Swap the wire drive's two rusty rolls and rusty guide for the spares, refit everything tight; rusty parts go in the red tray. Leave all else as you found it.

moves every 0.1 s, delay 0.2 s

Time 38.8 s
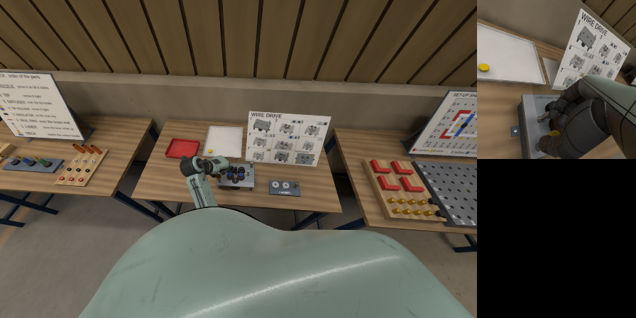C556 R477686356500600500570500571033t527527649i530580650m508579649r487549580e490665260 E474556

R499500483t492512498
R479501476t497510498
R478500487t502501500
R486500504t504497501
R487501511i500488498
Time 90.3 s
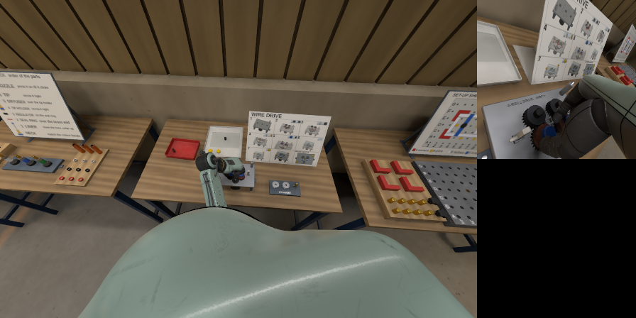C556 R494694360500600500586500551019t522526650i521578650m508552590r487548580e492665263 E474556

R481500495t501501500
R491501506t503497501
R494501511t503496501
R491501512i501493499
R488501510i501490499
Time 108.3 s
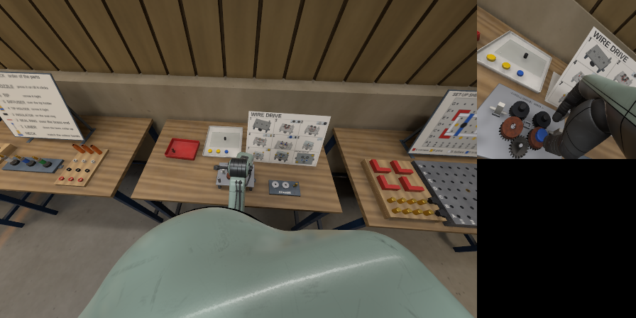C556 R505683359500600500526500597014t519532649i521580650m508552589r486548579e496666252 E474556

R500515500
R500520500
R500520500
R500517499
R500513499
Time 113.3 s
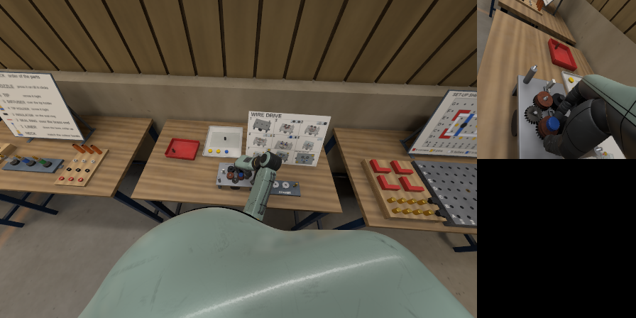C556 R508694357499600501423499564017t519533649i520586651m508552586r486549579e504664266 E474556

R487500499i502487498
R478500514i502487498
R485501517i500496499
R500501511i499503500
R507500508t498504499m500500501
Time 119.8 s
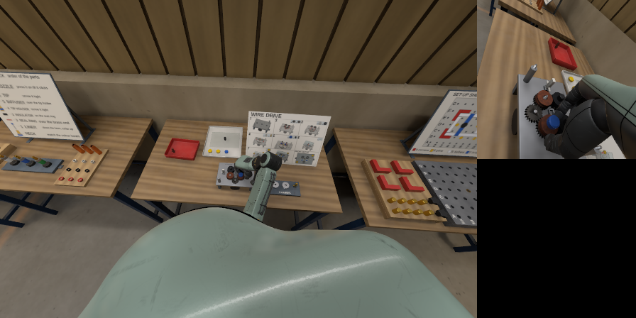C556 R507694357500600500423500564016t519534648i519586651m508552590r486549579e503664265 E474556

R492501506i501486497
R495500509
R501500508
R504500506
R504499504i500499500
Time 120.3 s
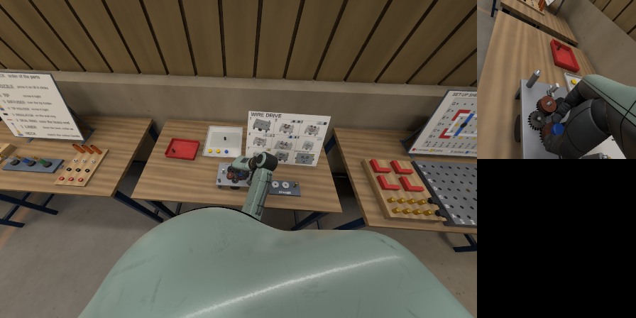C556 R504694357500600500423500563010t519534648i521574649m508552590r486549579e503664266 E474556

R504499503i500499500
Ri499500500
Ri499500500
Ri499500500
R501500500i499500500
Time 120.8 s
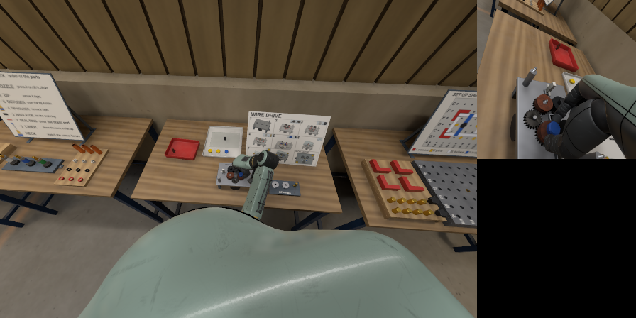C556 R505694359500600500423500563011t519534648i521576650m508552590r486549579e503664267 E474556

R505500498i499500500
R511500495i499501500
R508500493i500499499
R500500491
R497500489i501491498
R496500488i501488498
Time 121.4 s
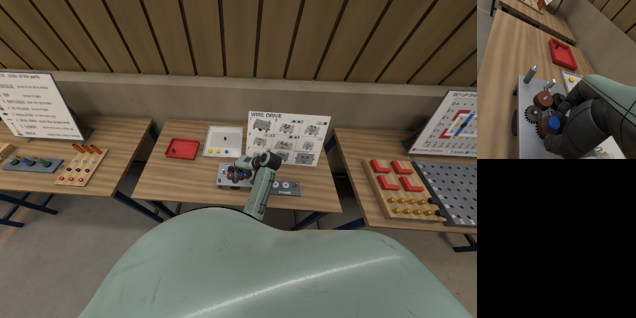C556 R508694357500600500423500563016t519534648i519585651m508552590r486549579e504664266 E474556

R487500498i501486498
R478500513i501486497
R485500517i500495499
R500500512i499503501
R507500509i499506502
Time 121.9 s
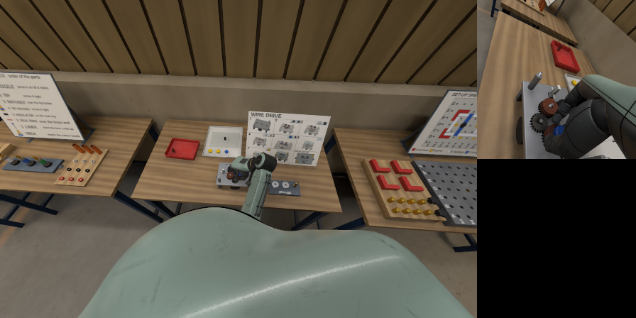C556 R500694358501600500423501563011t520532649i521573649m508552590r486549579e502664267 E474556

R508500509t495505500
R506500509t493506499
R504501508t492509499i500501500
R505500502t493511498
R508500495t496512498
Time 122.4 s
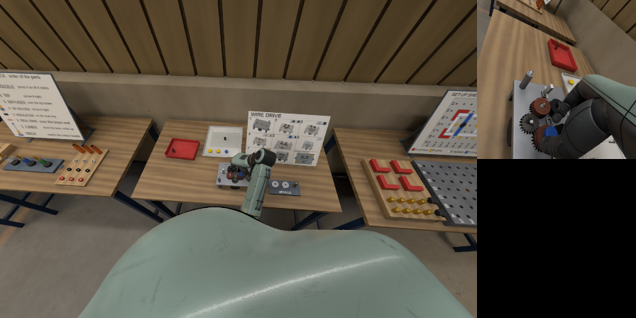C556 R503694362500600499423501564019t523527650i521578650m508552590r486549579e503663270 E474556

R505500492t499510498
R500500493
R498500496t503500500
R498500498500501500500t504498500
R498500499500514500500t505497500
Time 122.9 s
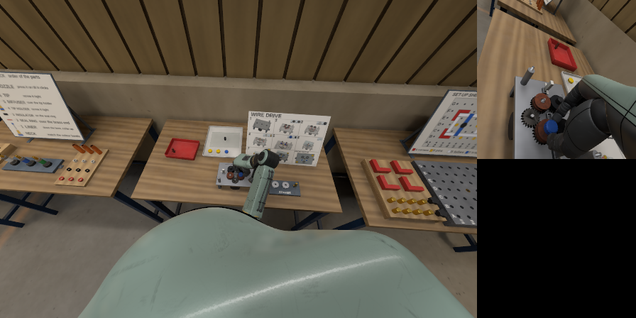C556 R506694360500600500423500564008t515538648i521578650m508552590r486549579e503663268 E474556

R499500499500531500500t504498500
R500500499500538500500
R500500499501537500500t501499501
R500500500501535500500
R500500500501533499500t499499500
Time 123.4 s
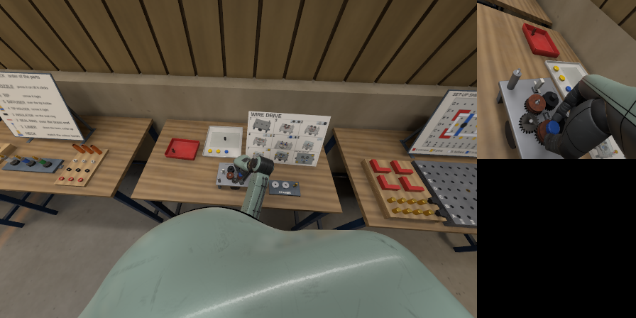C556 R505694359500600499451501587011t520535648i521578650m508552590r486549579e499665259 E474556

R500500500500532499500
R500499499500532500500
R500500499501532500500
R500500500501531499500
R500500500500531499500
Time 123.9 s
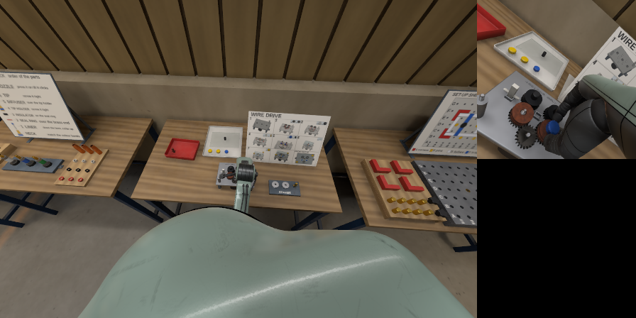C556 R505694359499600500519501598013t520533648i521578650m508552590r486549579e496666248 E474556

R499500500500531499500
R499500501500533500500
R499500500499536500500
R500500500499538500500
R500500500499540500500
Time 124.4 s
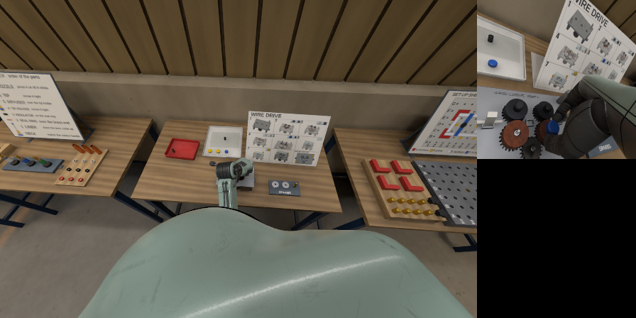C556 R505694359500600501568500574013t520533648i521578650m508552590r486549579e495666252 E474556

R499500500499539500500
R499499501499525499500
hold
hold
R500500499
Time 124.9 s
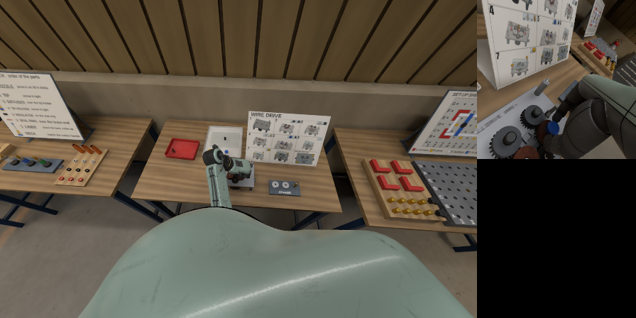C556 R505694359500600501599499517013t520533648i521578650m508552590r486549579e491664268 E474556

hold
hold
R499501500
hold
hold
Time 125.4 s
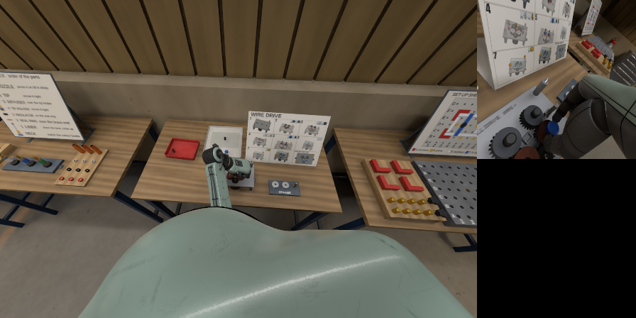C556 R505694359501600500599499516013t520533648i521578650m508552590r486549579e491663269 E474556

hold
Rt500503500i500496500
Rt500504500i501494500
Rt500504500
Rt500504500i500500499
Rt500503499i500494498
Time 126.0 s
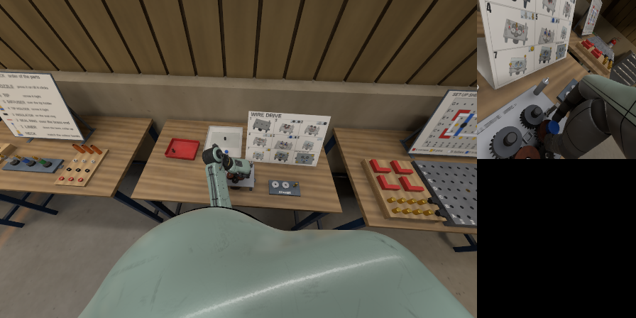C556 R505694359501600500599499516009t520536648i521577651m508552590r486549579e491663269 E474556

Rt500509497i501487496m500500497r500500498
Rt501515495i503480494m500499496r500500496
R500500500t501516495i503480494
Rm500500496r500500497
R499498500500499500500m500500496r500500497
R499498500500496500500m500500496r500501497
